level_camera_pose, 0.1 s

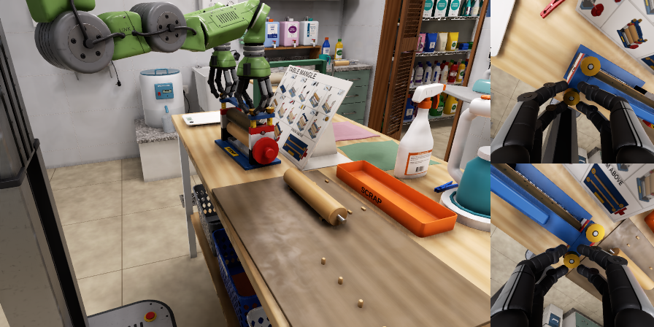R 22 249 970, 0 100 0, 89 0 -46, 14, tips 19 -15 147, 18 15 147, -18 15 146, -18 -15 146. L -81 252 1197, 0 100 -1, 78 0 -63, 13, tips 18 15 146, 18 -14 147, -18 -15 147, -18 14 147. Base. Camera 443, -1 40 91, 100 1 0
R506562493500600500589500454014t500500500i500500500m500500500r500500500 L480563549500600499578500437013t500500500i500500500m500500500r500500500 B500500500

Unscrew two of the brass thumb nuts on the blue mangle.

R506563492500600500557500418008t500506500i500495500m500495500r500505500 L480563549501600500539499408009t500496500i500505500m500506500r500494500
